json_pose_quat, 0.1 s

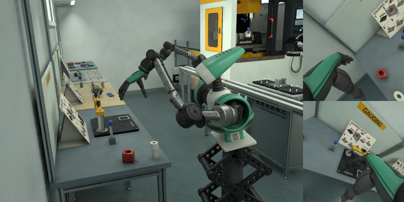R 410 -274 374, 0 0 -100, 100 0 0, 96, tips 15 -12 123, 21 106 124, 4 106 125, -13 107 122, -28 104 102. L 559 197 374, 0 0 -100, -100 0 0, 96, tips 15 12 123, 21 -106 124, 4 -106 125, -13 -107 122, -28 -104 102. Base. Camera 572 1568 717, -7 -96 -26, -100 9 -5
{"right": {"position": [0.410, -0.274, 0.374], "rotation": [0.000, -0.707, -0.707, 0.000], "gripper": 0.096, "thumb": [0.015, -0.012, 0.123], "index": [0.021, 0.106, 0.124], "middle": [0.004, 0.106, 0.125], "ring": [-0.013, 0.107, 0.122], "little": [-0.028, 0.104, 0.102]}, "left": {"position": [0.559, 0.197, 0.374], "rotation": [0.000, 0.707, -0.707, 0.000], "gripper": 0.096, "thumb": [0.015, 0.012, 0.123], "index": [0.021, -0.106, 0.124], "middle": [0.004, -0.106, 0.125], "ring": [-0.013, -0.107, 0.122], "little": [-0.028, -0.104, 0.102]}, "base": [0.000, 0.000, 0.000]}

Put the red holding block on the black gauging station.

{"right": {"position": [0.410, -0.274, 0.373]}}
